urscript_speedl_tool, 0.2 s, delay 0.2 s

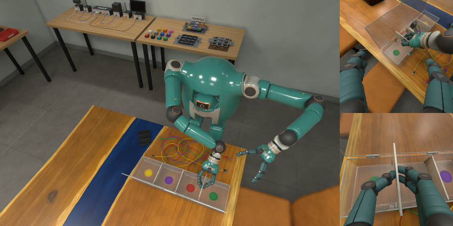R 135 1160 482, -37 71 -60, -90 -11 43, 0, tips 0 -7 145, 12 8 146, -12 7 146. L 338 981 498, -67 70 -23, -31 1 95, 126, tips 0 75 145, 12 -74 147, -12 -74 147. Base. Camera 2017, -3 75 66, 100 4 0

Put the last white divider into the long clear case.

speedl(in_tool([-0.016, 0.002, -0.001, 0.00, 0.00, 0.00]), a=5) # right
rq_move(255) # right
set_thumb([0.000, 0.000, 0.000]) # right
set_index([0.000, 0.000, 0.000]) # right
set_middle([0.000, 0.000, 0.000]) # right
speedl(in_tool([0.000, 0.000, 0.000, 0.00, 0.00, 0.00]), a=5) # left
rq_move(0) # left
set_thumb([0.000, 0.000, 0.000]) # left
set_index([0.000, 0.000, 0.000]) # left
set_middle([0.000, 0.000, 0.000]) # left
set_base([0.000, 0.000, 0.00])
